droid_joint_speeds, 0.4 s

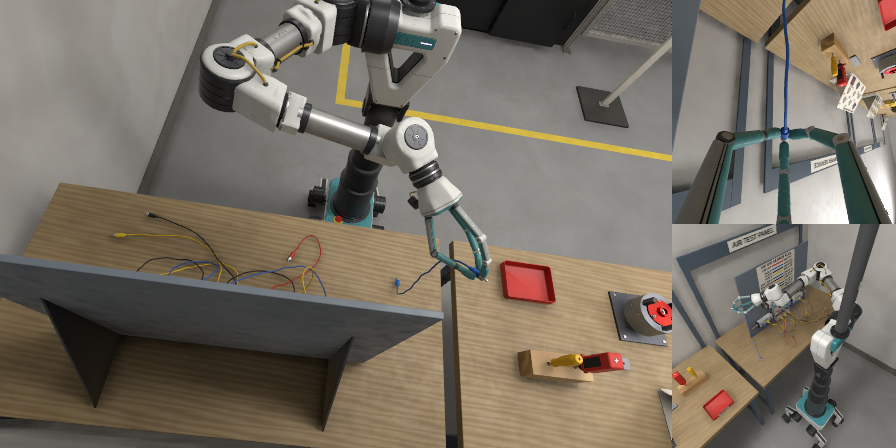R joints 103 32 -104 122 28 -45 22, 627 153 1298, 67 62 -40, -44 77 46, 12, tips 0 -10 200, 8 9 198, -13 8 199. Torso joints 466. Base. Camera 907 -191 1964, -45 7 -89, -10 99 13

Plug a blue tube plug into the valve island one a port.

[0.00, 0.00, 0.00, 0.00, 0.00, 0.00, 0.00, 1.00, 0.000, 0.000, 0.000, 0.000, 0.000, 0.000, 0.000, 0.000, 0.000, 0.000, 0.000, 0.000, 0.000]
